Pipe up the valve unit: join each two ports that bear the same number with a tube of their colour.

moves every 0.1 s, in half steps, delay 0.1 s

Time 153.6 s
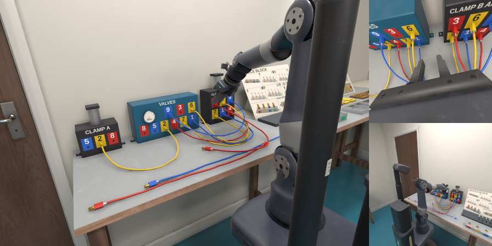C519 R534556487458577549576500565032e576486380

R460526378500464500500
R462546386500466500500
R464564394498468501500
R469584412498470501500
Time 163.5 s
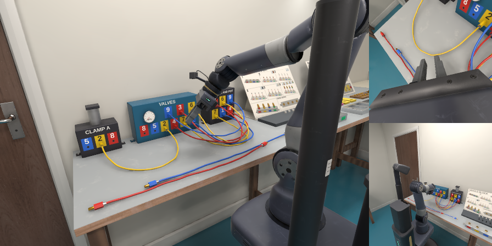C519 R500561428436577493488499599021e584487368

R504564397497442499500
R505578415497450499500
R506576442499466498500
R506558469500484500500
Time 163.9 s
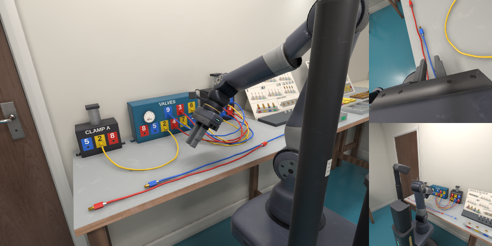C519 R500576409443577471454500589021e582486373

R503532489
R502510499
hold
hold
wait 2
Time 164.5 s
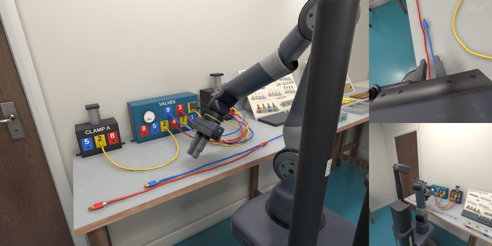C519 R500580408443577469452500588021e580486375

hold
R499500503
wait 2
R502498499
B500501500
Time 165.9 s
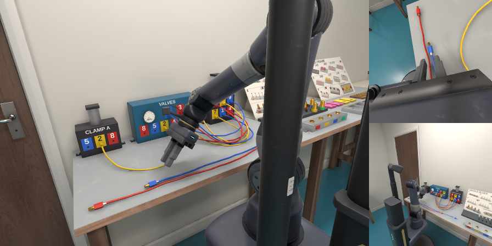C519 R476580396443577469452500588021e556486363

B500517500
hold
hold
hold
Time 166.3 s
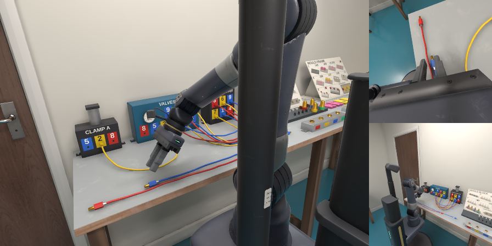C519 R468580392443577469452500588021e548486359

hold
hold
hold
R499514498
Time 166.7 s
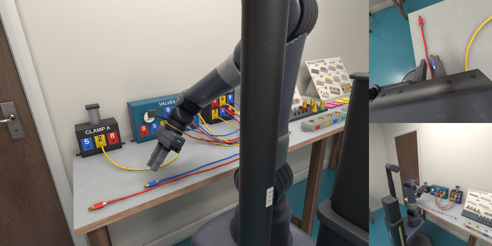C519 R469580392443577469452500588021e548486359

R496532497
R499544498
R502546499
R502538499
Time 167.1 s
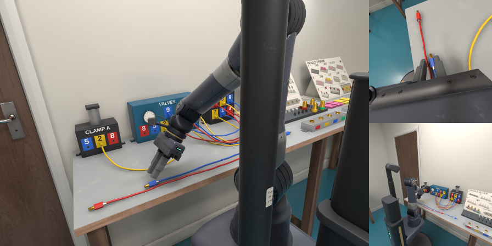C519 R468587391443576469452500588021e545486363

R502526499
R503514501
R501504502
hold
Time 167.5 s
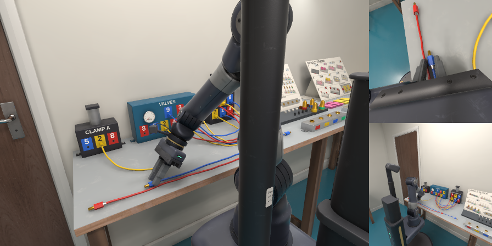C519 R468592391443576469452500588021e541486367

hold
R502500499499500498479
hold
hold
R501498502
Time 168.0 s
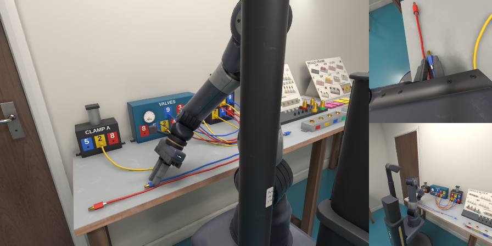C519 R468593391444577469452500588014e540486367

hold
hold
hold
R497482502501502502500
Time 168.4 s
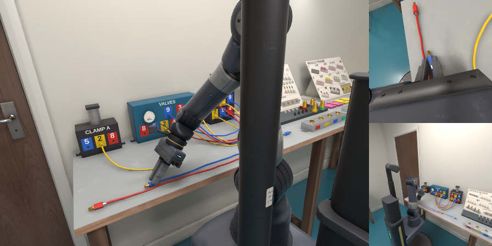C519 R468592391444577469452500588013e541486367

R490462506501508502500
R473448517500520500500
R452446529500532500500
R433454540501544502500
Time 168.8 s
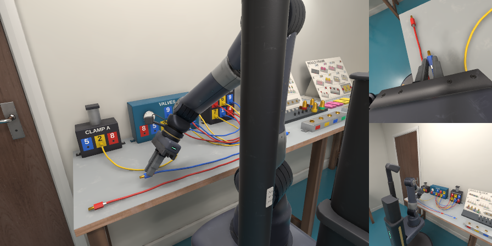C519 R462582395440577478465500594013e545486362

R422464548501554502500
R422476548500558500500
R424484545500558500500
R431488541501554502500
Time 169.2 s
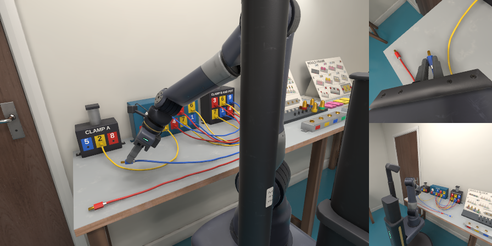C519 R445577405437577504507500600013e542486364

R442492535499548503500
R446494530499544503500
R448496529501544502500
R447498532501544502500
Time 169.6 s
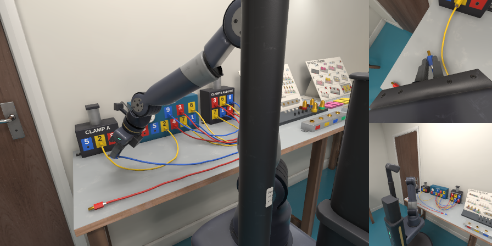C519 R434576412441577524537500593013e535486367

R446498535498544501500
R440500540498548501500
R430504548501554502500
R424506553501554502500
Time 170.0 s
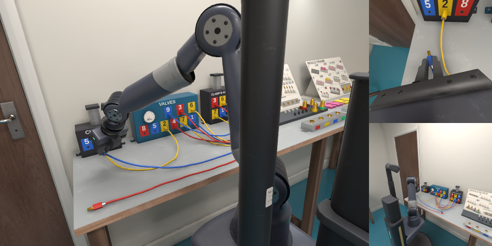C519 R421576420452577543567500575013e521489371

R425510555501548502500
R434516558501538502500
R438520557501524502500
R452522550500512500500
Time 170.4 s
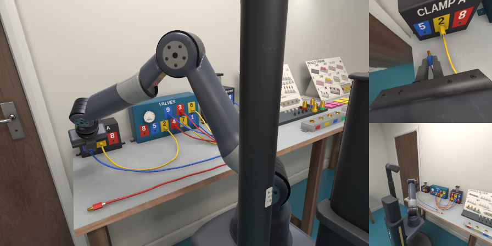C519 R404579432469576556587500549013e499499376

R471520539
R486514524
R496504509501500502500
R500498500
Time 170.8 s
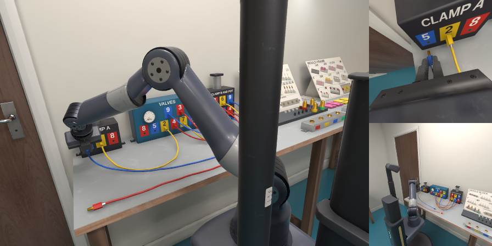C519 R398583439471577557589500546013e490506381

hold
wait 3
R503498498
hold
hold
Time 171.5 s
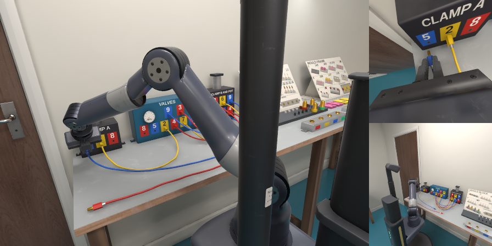C519 R398583439470576558589500546013e490506380

R503496501
R502496508
R502496515499502498500
R499498519
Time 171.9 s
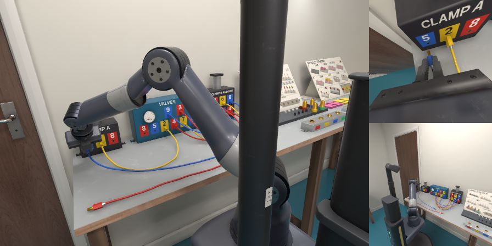C519 R398583440471576557589500546013e490506381

R499498519
R499496514
R497496511
R495498512
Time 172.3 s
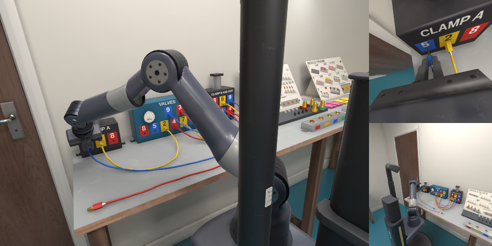C519 R397583444472577557589499545013e489508383

R495498512
R496498514
R493498520
R486496528502500503500
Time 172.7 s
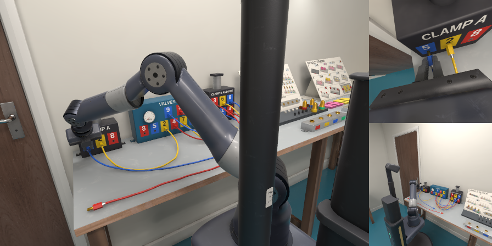C519 R397583445472578556589499545013e488509384

R484494537
R479490541
R480486543
hold
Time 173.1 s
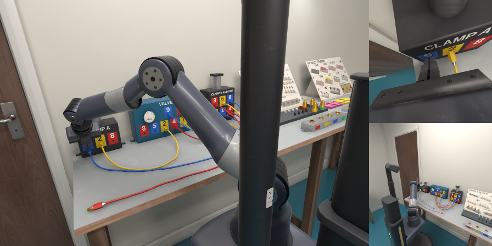C519 R395582450472578556589500545000e486511386

R501500502500500500500
hold
hold
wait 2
R503498501501500502526
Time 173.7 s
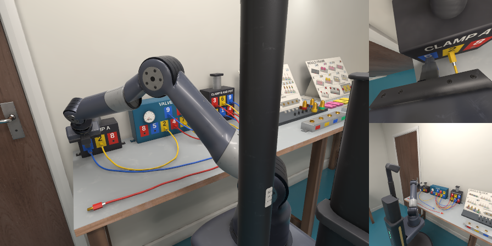C519 R395582450472578556589500545000e486511386

R503496498
R504496495500500500500
hold
hold
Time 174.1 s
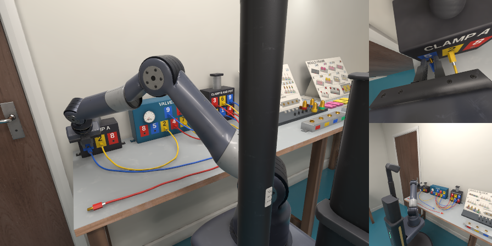C519 R395582449472578556589500545026e486511386

hold
hold
R507502496494494497500
R511508491486488492500
R511510491483486491500
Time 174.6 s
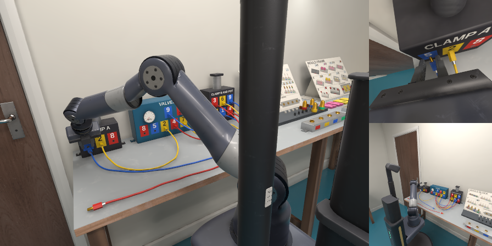C519 R395582449472579554589500546026e487510386

R509512491483486491500
R508514493486490492500
R505514497493494495500
hold
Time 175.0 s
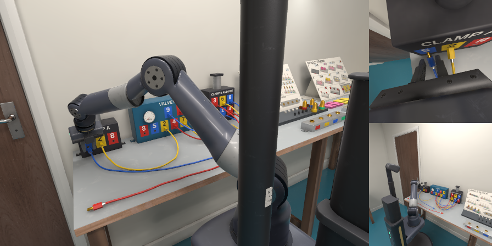C519 R397585447473587542584500555026e487511388

hold
R502498499
hold
R502498499498500501474
hold
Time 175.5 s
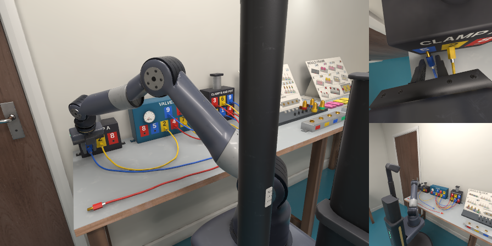C519 R397587447473587540583500556022e487512389

hold
hold
R503500501
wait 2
R503498501495504496500
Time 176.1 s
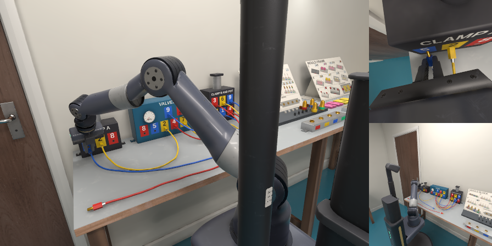C519 R397586446473587540583500556013e487511389

R503496501489506492500
R502496499483506491500
R502494499480508488500
R499494498478508485500
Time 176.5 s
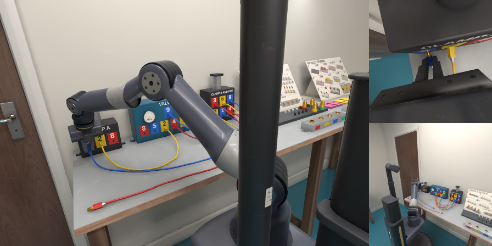C519 R397586446479592532585501553013e484514391

R499492498478508485500
R499492498480508488500
R499494498481508490500
R500494500486506492500
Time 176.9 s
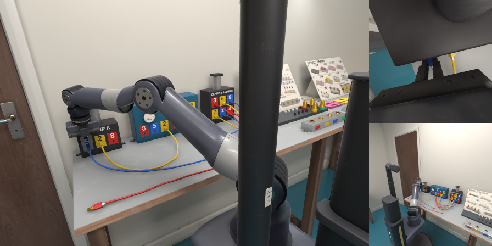C519 R396585446491598517588500547013e478524396

R502496499493502495500
hold
hold
hold
R500498500
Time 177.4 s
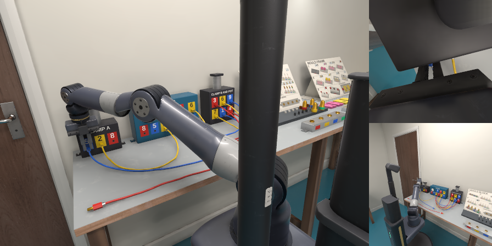C519 R396584446494599512589499546013e474531399

R497498504
R497498506
R497498506
R497498506
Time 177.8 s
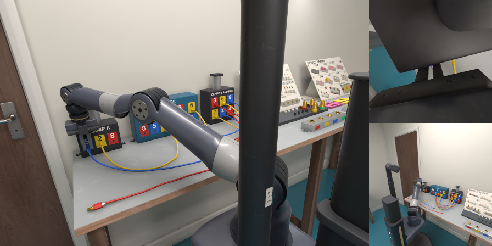C519 R396584446495599512589499545013e473534400

hold
hold
hold
R503498501500500500500
hold
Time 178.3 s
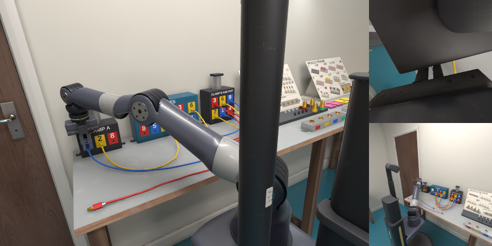C519 R396584446495599512589499545013e473534400

hold
hold
R502498499500500500510
R502498499500500500509
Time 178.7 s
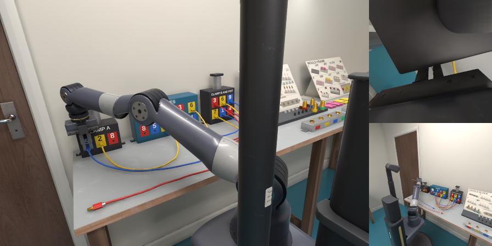C519 R396584446496599511589499545014e473534400

hold
hold
R502498499501500502500
R501498502505500504500
R499498503512500509500
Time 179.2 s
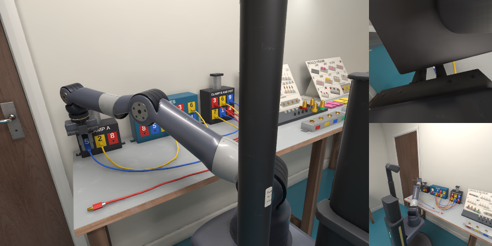C519 R396584446495599512589499545022e473534400

R501498502521500513500
R503496498527500515500
R503498496530500517500
R503498498532500516500
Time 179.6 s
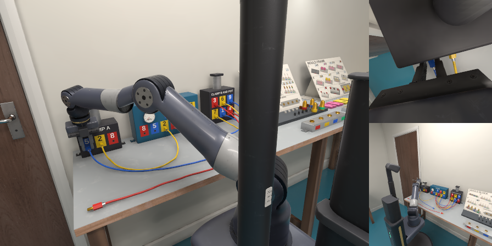C519 R396584447487596525589500545022e479522394

R503498498532500516500
R502498499530500517500
R502498499530498517500
R502498499529498516500
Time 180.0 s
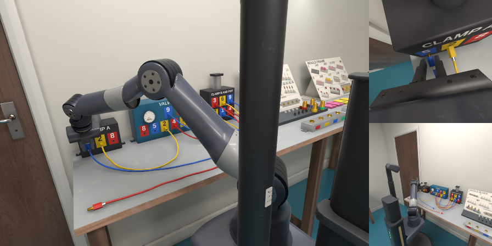C519 R396585447476585547589500545022e485512387

R503500498526500513500
R503500498517500511500
R502498499510500506500
hold
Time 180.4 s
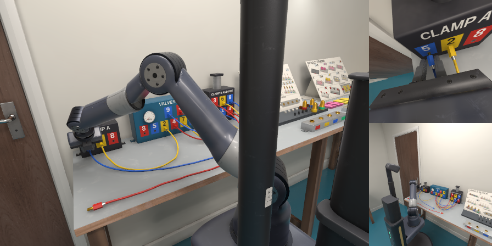C519 R396585447468571562589501546022e488509383

R502500499500500500500
hold
R503498501500500500478
hold
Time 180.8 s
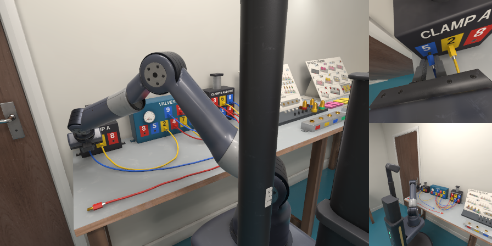C519 R396585447467570563589501546022e488509383

R504498500
hold
hold
R504496503496498497500
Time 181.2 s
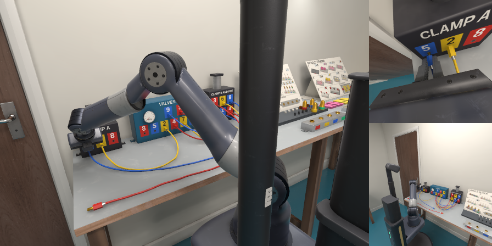C519 R396585447467570563589501546013e488509383

R504496503494498497500
R501496506495498498500
R498496513
R495496519
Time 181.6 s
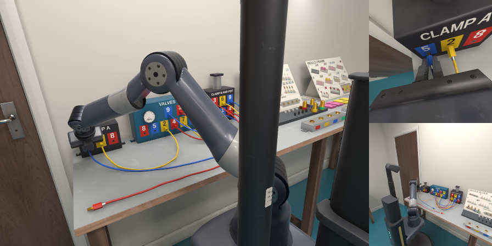C519 R396585447467573560588501547013e488509384

R490498524
R490498526
R489498529
R488498527
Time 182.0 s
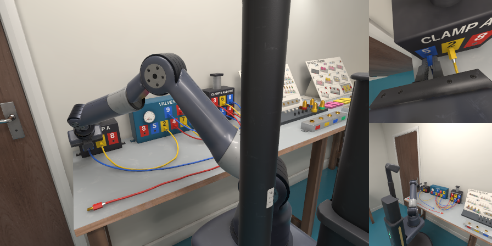C519 R395585448468575559588501547013e487510385

R493498520
R498498513
R502498503
R505498497
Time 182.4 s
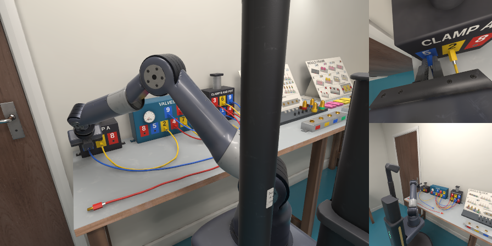C519 R395585449468574559588501547013e487510385

R510498492
R510498492
hold
R510496492499502498500
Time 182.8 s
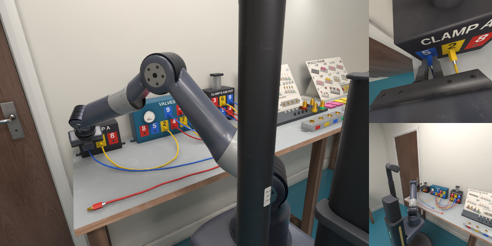C519 R395585449466573560588501548013e488509385

hold
hold
R507498496499502498519
R505498497
R501496502
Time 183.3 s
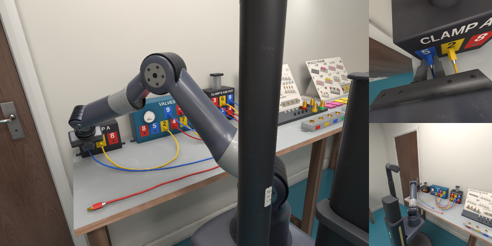C519 R395585448467573560588501547023e488509385

R501496502
R508478493
R521454484500502500500
R549434477500510500500
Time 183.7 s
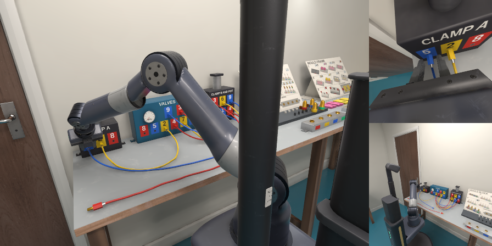C519 R396581447467573560588501547032e488508384

R579428477500520500500
R601434480500526500500
R615448484497532499500
R622462489497538499500
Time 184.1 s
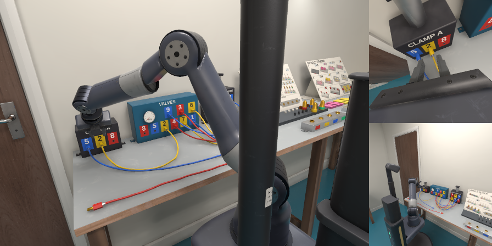C519 R414567443477573564595501533032e501498378

R626470492499542498500
R629476493499544498500
R634480494499548498500
R632486495497550499500
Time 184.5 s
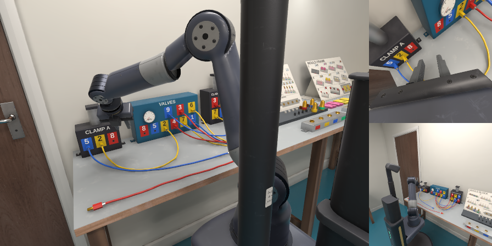C519 R441561441498574567600501502032e516491373

R634488494497552499500
R635492496497554499500
R632496495497554499500
R634500494497554499500
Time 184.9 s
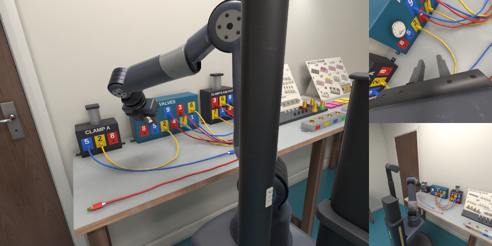C519 R470559439523575562593501464032e528488370

R632504495499552498500
R631508496499550498500
R630514494498550501500
R630520494498548501500
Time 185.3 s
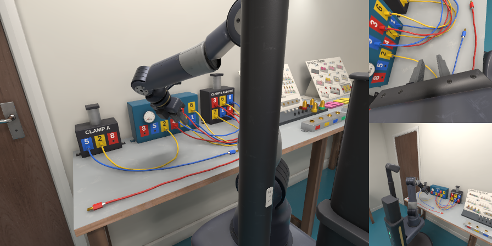C519 R498560438544576548573501432032e538486367

R625526494497544499500
R622538494497540499500
R613550494500536500500
R602566494500532500500
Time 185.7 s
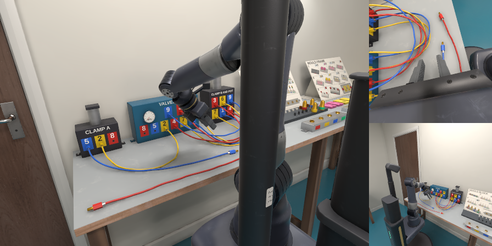C519 R525567436556577531548500412032e544486363

R584576495500526500500
R555572497500516500500
R530560497
R512534500
